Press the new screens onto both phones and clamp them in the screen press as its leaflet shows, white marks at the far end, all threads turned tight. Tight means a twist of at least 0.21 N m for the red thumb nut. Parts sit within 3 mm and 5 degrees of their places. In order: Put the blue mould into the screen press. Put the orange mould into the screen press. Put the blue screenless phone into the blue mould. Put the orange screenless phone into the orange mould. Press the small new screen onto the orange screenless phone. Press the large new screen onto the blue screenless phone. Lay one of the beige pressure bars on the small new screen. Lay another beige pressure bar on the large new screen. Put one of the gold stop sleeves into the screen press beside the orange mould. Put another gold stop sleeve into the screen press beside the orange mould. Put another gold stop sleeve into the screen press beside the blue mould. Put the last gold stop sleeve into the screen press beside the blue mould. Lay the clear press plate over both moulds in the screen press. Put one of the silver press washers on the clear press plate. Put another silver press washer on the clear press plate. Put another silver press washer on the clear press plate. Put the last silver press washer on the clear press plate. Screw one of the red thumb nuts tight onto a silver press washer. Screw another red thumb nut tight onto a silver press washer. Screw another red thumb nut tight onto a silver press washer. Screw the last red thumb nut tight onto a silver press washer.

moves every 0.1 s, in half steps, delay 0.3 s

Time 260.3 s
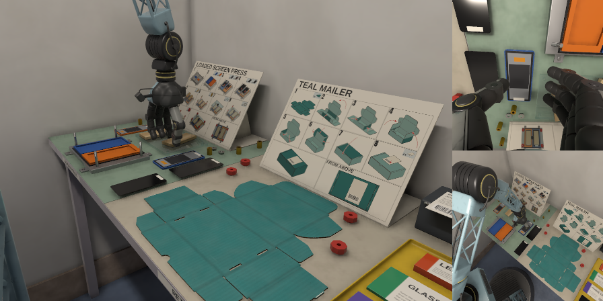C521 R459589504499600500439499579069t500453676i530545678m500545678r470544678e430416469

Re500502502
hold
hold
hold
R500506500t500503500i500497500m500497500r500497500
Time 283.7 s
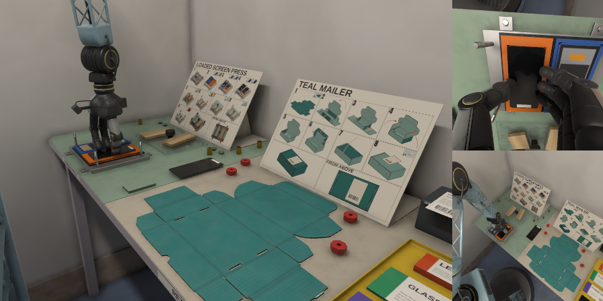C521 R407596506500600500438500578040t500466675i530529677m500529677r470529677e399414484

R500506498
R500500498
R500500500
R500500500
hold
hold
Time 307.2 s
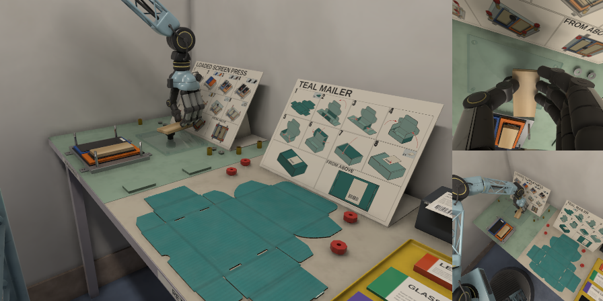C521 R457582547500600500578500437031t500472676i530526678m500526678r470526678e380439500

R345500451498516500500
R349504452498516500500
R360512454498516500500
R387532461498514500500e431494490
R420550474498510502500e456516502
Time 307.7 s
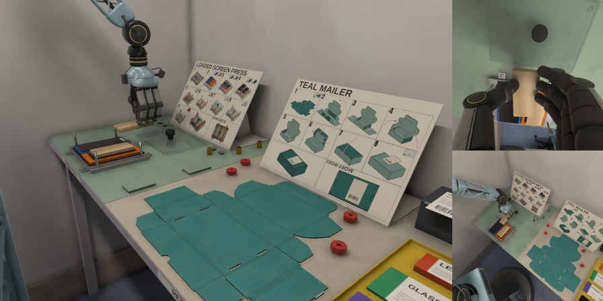C521 R417580534501600501567500426031t500472676i530526678m500526678r470526678e355423495

R459548485e481526509
R485534495498502502500e497520509
R496514499
hold
hold
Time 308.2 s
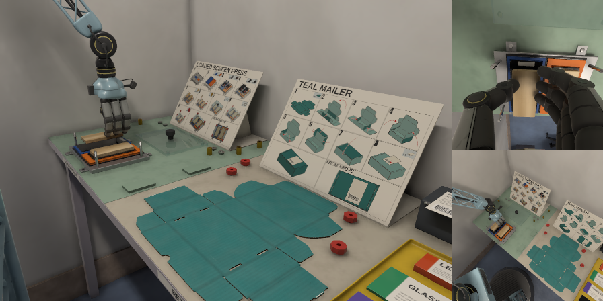C521 R402589529500600500562500422031t500472676i530526678m500526678r470526678e344425494

hold
R502504500
R500508500498500500500
R500510500
R500510500
R500510500
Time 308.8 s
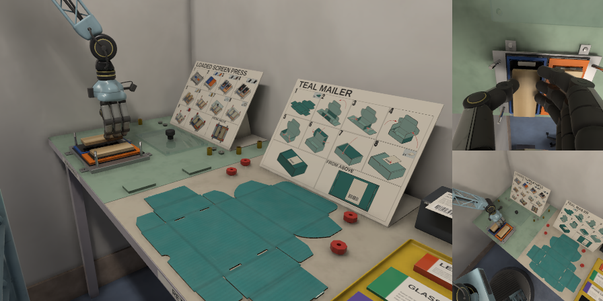C521 R402590529500600499562500421031t500472676i530526678m500526678r470526678e345427495

R500508500
R500506500
R500504500
R500504500
hold
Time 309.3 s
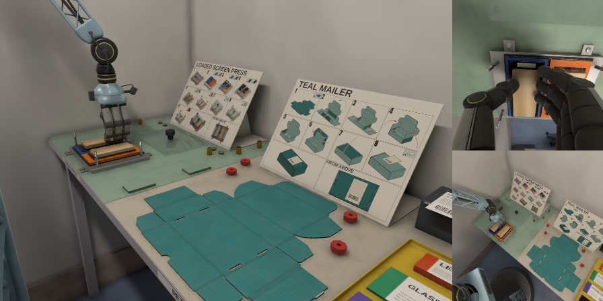C521 R402593529500600499562499422031t500472676i530526678m500526678r470526678e345428496

hold
Rt500508498i500496499m500496499
Rt500503498i500499499m500499499r500499499
Rt500498500i500502500m500502500r500502500
R500500500t500497500i500503500m500503500r500503500
R502492500t500496500i500503500m500504500r500504500
R508480499500498500500r500503500
R530458497500490500500t500498500m500501500r500501500
R560442495502482500500
R604444492502470500500
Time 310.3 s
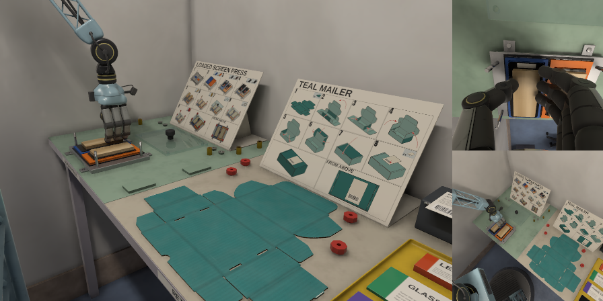C521 R402592529500600499562499422036t500469676i530529678m500529678r470529678e345428495

R638462488502462498500
R660482486502458498500e620498503
R668494486502458498500e628510501
R670498486504456499500e633516496
R670500486504456499500e636520490
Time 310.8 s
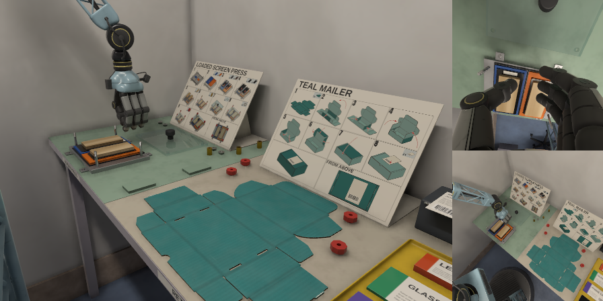C521 R425581527501600500578499438038t500468676i530529678m500530678r470530678e365421494

R668500484504456499500e635522484
R668498486504458497500e632526476
R666498487506458497500e629530471
R666500485506458499500e628540467
R660498486506458499500
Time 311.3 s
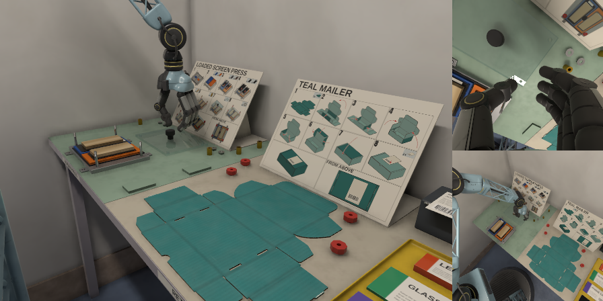C521 R472581523500600503597500476038t500468676i530529678m500529678r470530678e399427491

R644500486504460499500
R606502491504470499500
R568508494504480499500
R530528499
R508546501
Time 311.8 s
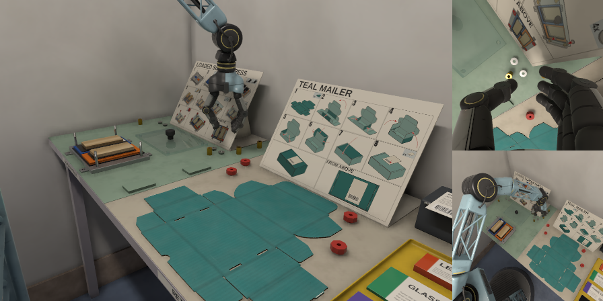C521 R509581520499600506599501510038t500468676i530529678m500530678r470530678e427438482

R498550500500500498500
R498536500
R498516500
hold
hold
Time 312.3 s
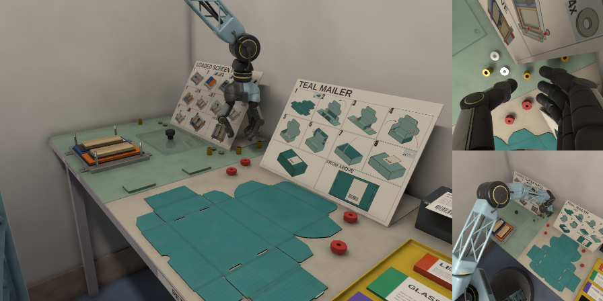C521 R513590519499600506599500514038t500468676i530529678m500529678r470530678e432445482

hold
R500500500
hold
R500506500t500503500i500497500m500497500r500497500
R500514500i500499500m500499500r500498500
R498526500t500510498i500495499m500495499r500495499
R498534500t500501500i500499500m500499500r500499500
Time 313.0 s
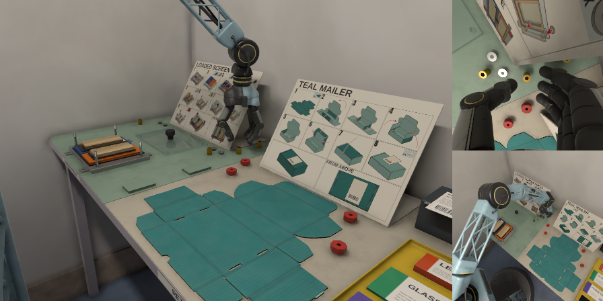C521 R513591519499600507599500514037t500468676i530529678m500529678r470529678e433446482

R498536498t500505499i500497500m500497500r500497500
R500530498t500497501i500500501m500500501r500501500
R502522500
R500516500i500501500m500501500r500501500
R500510500
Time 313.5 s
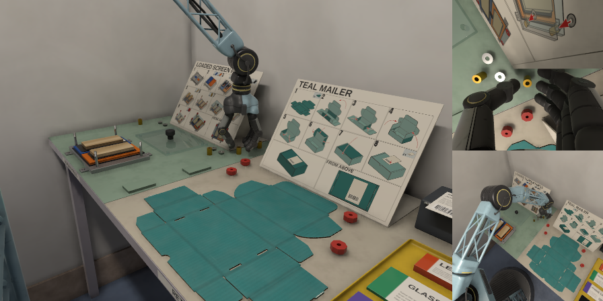C521 R513599519499600506599500514028t500474675i530526678m500526678r470526678e434452482

R500504500
hold
hold
hold
Rt500503500i500497500m500497500r500497500
R500498500500498500500t500504500i500495500m500495500r500494500
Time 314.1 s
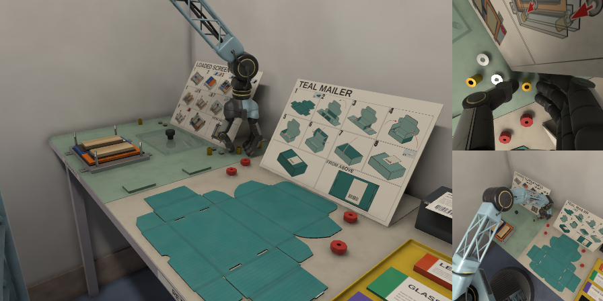C521 R513601520499600507599500514032t500471676i530527678m500527678r470527678e435454482

Rt500504500r500496500
R500500500500500500500t500504500i500495500m500495500r500496500
Rt500504500i500495500m500495500r500496500
Rt500504500i500495500m500495500r500496500
Rt500504500r500496500
R498498498t500502500i500499500m500499500r500499500
R498496498t500505498i500498499m500497499r500498499
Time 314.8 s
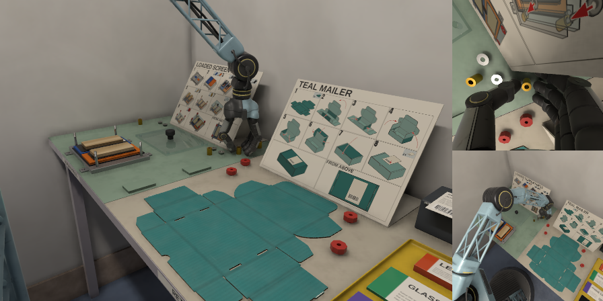C521 R513601520499600507599500515019t500477676i530519678m500519678r470520678e435454482

R500490500t500508497i500496499m500495498r500497499
R500476500t500508497e492484501
R500460500i500497499m500494498r500497499e488474502
R500442500i500498499m500493498e486460499
R500430500r500498500e487452496
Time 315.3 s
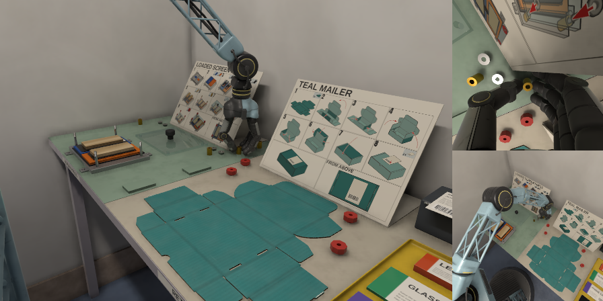C521 R513600520499600507599500515013t500481675i530515677m500518678r470516677e434452482

R500426500t500505499i500499500e485448495
R494432499e483450495
R477448494500498502500t500504499e475452498
R452466490500496500500m500494498e468448502
R412482483500492500500t500502499i500501500r500501500e452436503
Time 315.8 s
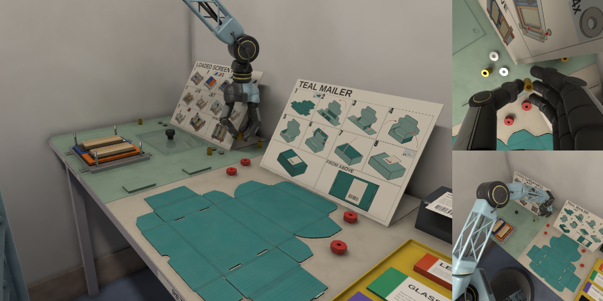C521 R513584519499600507599500515012t500483674i530513676m500518678r470514677e430440481

R374492476498488500500t500501500i500501501m500495499
R348496468498486500500t500500501i500502501r500502501
R338498468498484500500
R336500466498484502500
R337500466498486502500t500501499m500497499r500501500
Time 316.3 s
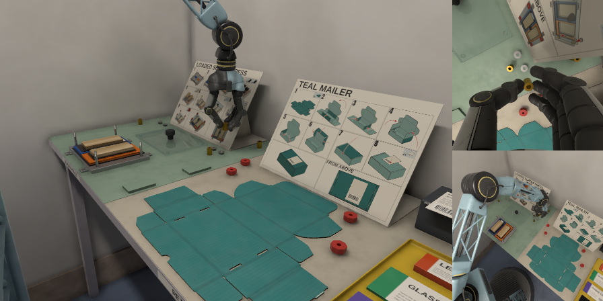C521 R493578515499600507598499521013t500482675i530513677m500518678r470514677e418423481

R337500466498486502500t500501499i500501500e439440489
R344500467498486502500r500501500e443448490
R365502473498488500500e457460489
R395506480500490502500m500498499e472474491
R439512487500494502500m500497499e489494498
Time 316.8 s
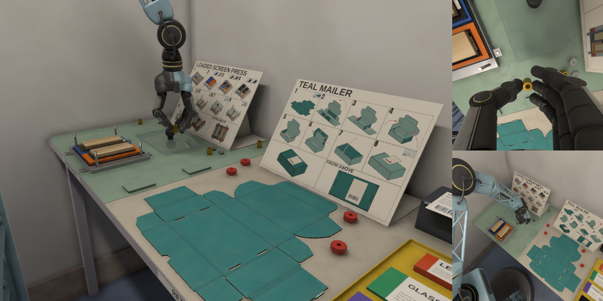C521 R448578506498600507594499535014t500480676i530515677m500517678r470516677e403406477

R470518493498496502500e503508504
R492514499e509510504
Re505506503
hold
hold
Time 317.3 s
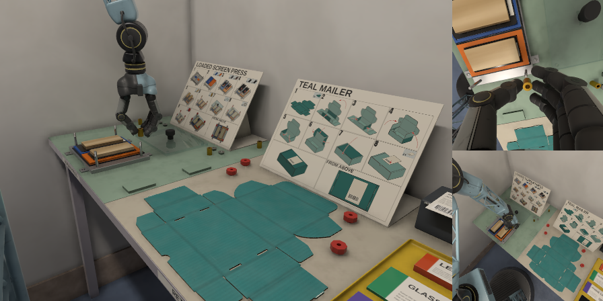C521 R433581503498600506592500540014t500480676i530515677m500517678r470516678e400403477

hold
R499506504
R495512507
R497516507
R500514502
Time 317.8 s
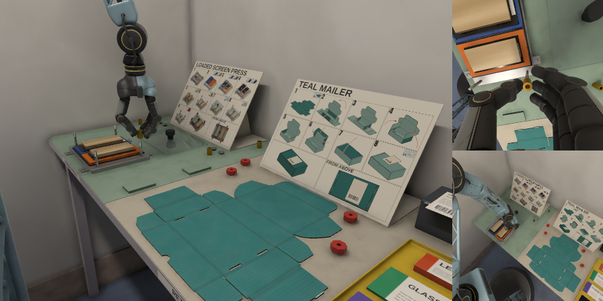C521 R433581503497600506592500540014t500480676i530515677m500517678r470516678e400404477

R501510496
R501508496
R500510498
R498514500
R498520500
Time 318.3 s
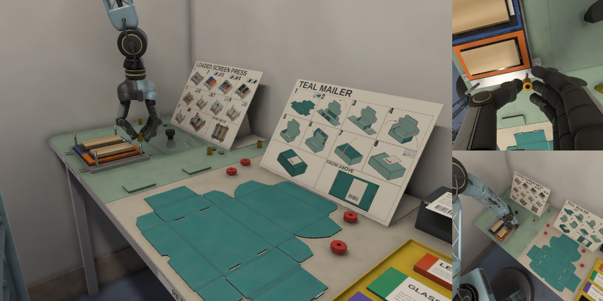C521 R432584504497600506592500540014t500480676i530515677m500517678r470516678e402406478

R500526500
R502534500
R500538500
R500534500
R500526500
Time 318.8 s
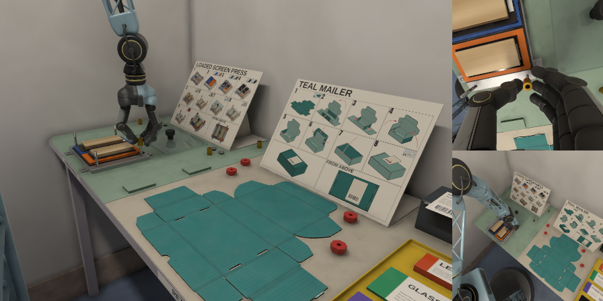C521 R432589504497600506592500540014t500480676i530515677m500517678r470516678e406411480

R500518500t500503499
R500512500
R500506500
hold
hold
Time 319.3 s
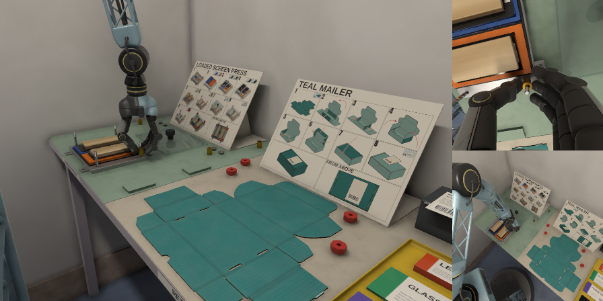C521 R432597504497600506592500540014t500480676i530515677m500517678r470516678e411416481

Rt500502499m500498499
Rt500501500m500499500
Rt500499500m500501500
Ri500501500r500501500
Rt500499500i500502500m500501500r500502500
Rt500499500m500502500r500502500
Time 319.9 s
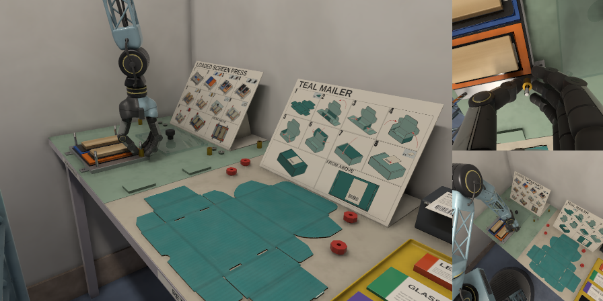C521 R432597504497600506592500540014t500480676i530515677m500517678r470516678e411416481

R500494500t500497500i500504500m500504500r500504500
R500482500t500493500i500508500m500508500r500507500
R500454500i500509501r500508501
R502426500
R513400502500496500500e433428479
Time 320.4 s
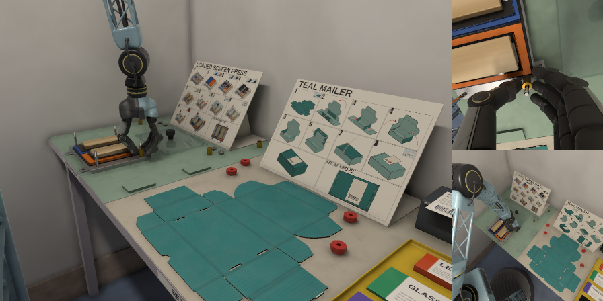C521 R432596504497600506592500540022t500476676i530519677m500521678r470520678e410415480

R534392506502492498500i500502500r500502500e438430472
R575406513504484497500
R617430520506476497500
R653460526508470497500
R668484529508468497500
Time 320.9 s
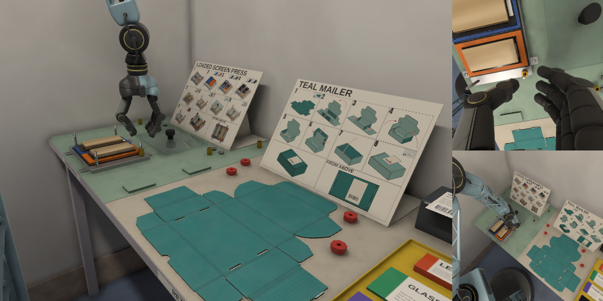C521 R437575505498600507590499543031t500472676i530526678m500526679r470526678e399399474

R672496530510468498500e605548483
R672500532510468498500
R674500530512468498500
R672502530512468498500
R663500528512470498500
